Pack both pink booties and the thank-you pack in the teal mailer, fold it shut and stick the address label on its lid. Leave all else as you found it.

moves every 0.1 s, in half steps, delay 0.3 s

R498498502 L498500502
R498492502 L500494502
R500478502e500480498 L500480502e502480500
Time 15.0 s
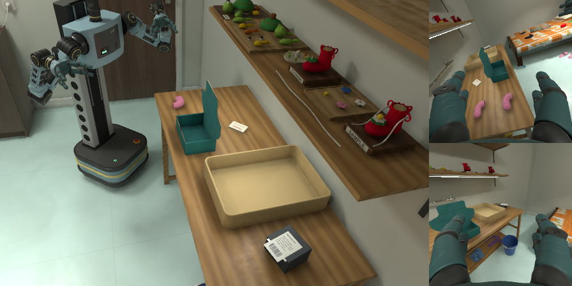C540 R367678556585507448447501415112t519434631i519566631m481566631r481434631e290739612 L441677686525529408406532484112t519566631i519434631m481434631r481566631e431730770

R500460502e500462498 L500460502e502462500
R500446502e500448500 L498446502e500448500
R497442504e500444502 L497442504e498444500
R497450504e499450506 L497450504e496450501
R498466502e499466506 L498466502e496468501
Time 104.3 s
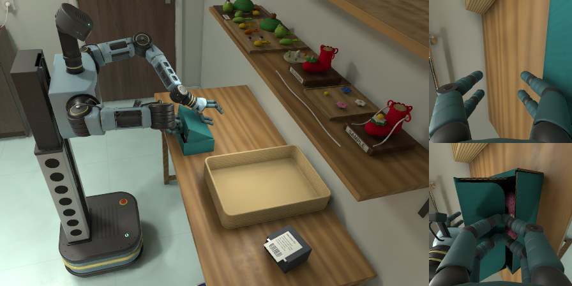C540 R474744562578558522444581484000t519496630i519507631m481506631r481495629e463675491 L515738586585552511449585488072t519544632i519456632m481456632r481545631e423672629

Ri500478488r500516491 L493510495t500508498
Rt500514492i500477487m500478487r500517490 Lt500507498r500503500
Rt500515492i500475486m500477487r500518490 Lt500507498
Ri500474485m500476486r500519489
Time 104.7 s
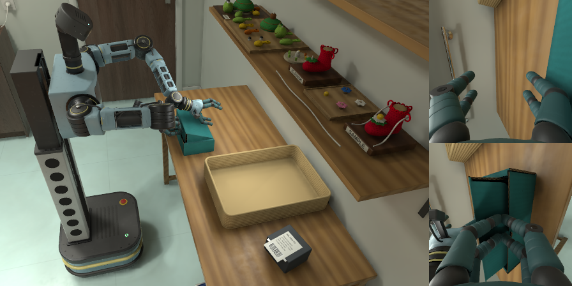C540 R472745562577560522442580483000t519496630i519507631m481506631r481496629e463676491 L514737586589541518460591490084t519550631i519450631m481450631r481550631e424674627

R504498501t500516491i500473484m500475485r500520488
R500498498t500517491i500472483m500474484r500521487
R486494484500496500500t500518490i500471482m500473483r500522486 L495512493504496490500e509508481
R473490467499494504500i500470481m500472482r500523486 L493512495506494487500r500501499e513498470
R478482444496494514500t500519489i500469480m500471481r500524485 L491510494507492483500e517492458
R489476425492496527500i500469479m500470480r500525483 L491506494507492483500e515484458
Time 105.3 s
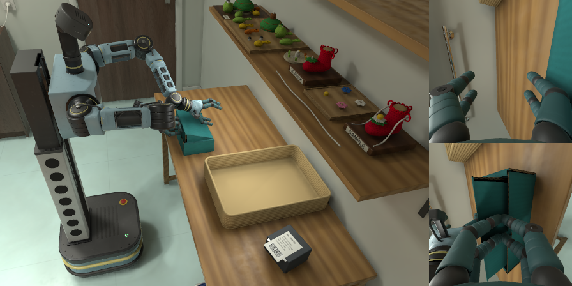C540 R472745562577560522442580483000t519497630i519506631m481506631r481496629e463676491 L514737586590541518461591490085t519551631i519450631m481450631r481551631e424674626

R507470414488498539500t500520488 L483486491503496494500t500507498
R519464408487498543500t500519489i500469480m500471481r500525484 L474466486499502508500
R532458402490500535500t500511493i500478487m500480488r500517490 L449452480494500523500
R542454397494500523500t500496498i500498496m500499496r500499498e445468350 L425444474491496533500t500501500r500500501
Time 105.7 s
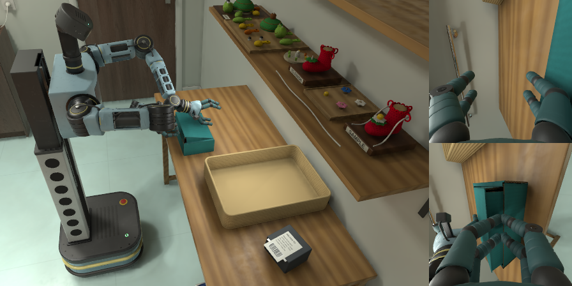C540 R469742553571567522437575480000t519497630i519506631m481505631r481496629e463671479 L513736586591535522466594491083t519550631i519450631m481450631r481550631e426670622

R563458398t500485501i500512500m500513500r500486502e436480356 L406448469489492543500t500496501
R583466400499500506500t500485501i500514501m500514501r500485502 L398454468489488547500t500495501r500499500
R593476397 L402468468489488547500t500496501r500499500
R594482393m500507501 L409486472489490545500
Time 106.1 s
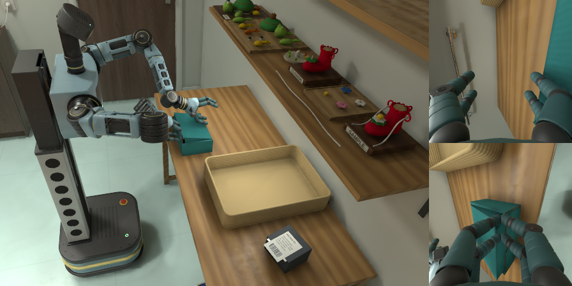C540 R474737538558579519425561476000t519493630i519506630m481507630r481494629e455665455 L505731583586546521455589488090t519556630i519450631m481450631r481552631e422660624

R583482385501498494500i500503500 L430520479492492537500
R570482375504496486500 L454548487494496527500
R561482370507492479500 L473562492495498517500
R556484365510492475500 L485560496496498512500
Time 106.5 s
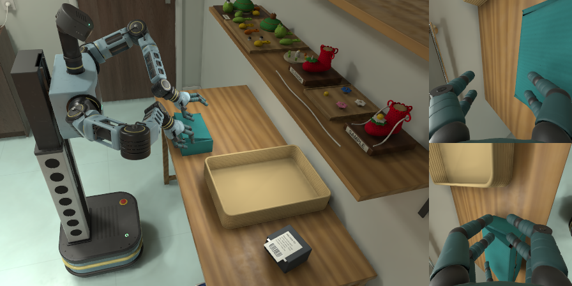C540 R488733522556580519423559475022t519480631i519519631m481519631r481481631e443668437 L490727578572566522437575480085t519551631i519450631m481450631r481551631e419654626

R554486365511490471500 L488550498
R554486365513490470500 L490538498t500501500
R556486365513490470500 L494524501
R556486365513490470500 L496510501r500502500
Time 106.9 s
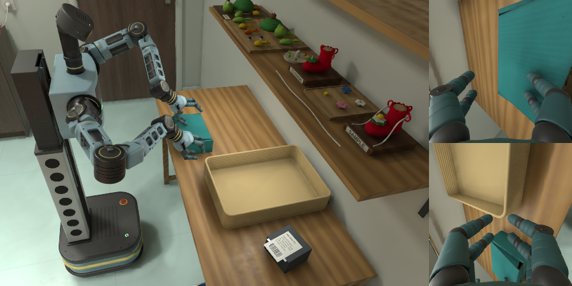C540 R498730503563574525430567475023t519480631i519520631m481520631r481480631e424679422 L486735577564574521430568477083t519550631i519450631m481450631r481549631e421658625

R556486365513488470500 L498488502t500502500
R554486363513488470500 L500466502t500503500e492476501
R554484363511490467500e456518497 L502438502500500502500t500503500r500503499
R555482359511492467500e474524500 L502418502499500504500t500501500r500501500
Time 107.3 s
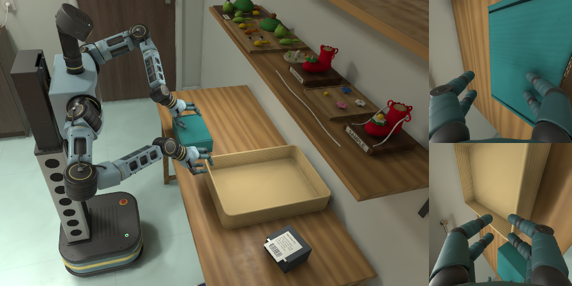C540 R507728482571562534443579477024t519480631i519520631m481520631r481480631e407687417 L485739576563574521429567477082t519548631i519450631m481450631r481548631e422659625

R555482359511492467500e491546507 L502418502
R554484365513492470500e511550510 L502428502497500506500t500499500
R549484382513490470500e522544512 L502452502r500499500
R541486405510492473500e531526509
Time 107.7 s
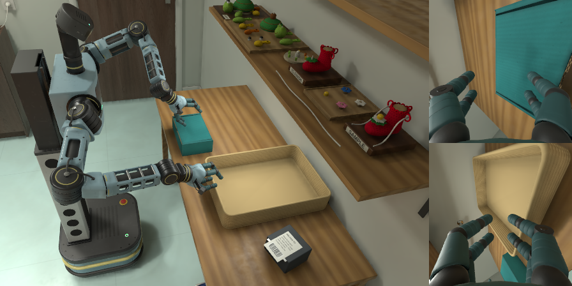C540 R516726461577548543457588479024t519480631i519520631m481520631r481480631e401690417 L486730577562575521428566477085t519551631i519450631m481450631r481551631e419653626

R526486437507494481500
L498496502
hold
R498496498
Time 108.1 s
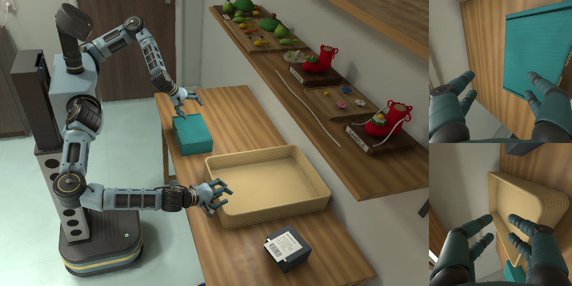C540 R524724443580534549471594484024t519480631i519520631m481520631r481480631e404696418 L486723577561577520427564476084t519551631i519450631m481450631r481551631e417651627

hold
hold
B500499500
B496492500
